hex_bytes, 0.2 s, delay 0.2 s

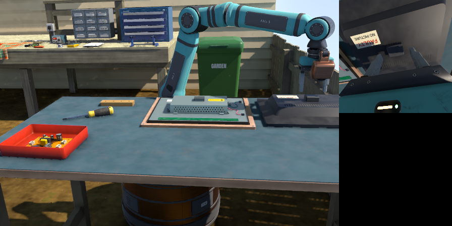R 539 344 1196, 0 100 0, 99 0 -13, 75. Base. Camera 1296, -1 33 94, 100 4 0

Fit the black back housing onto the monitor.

801800847800800800520800800800
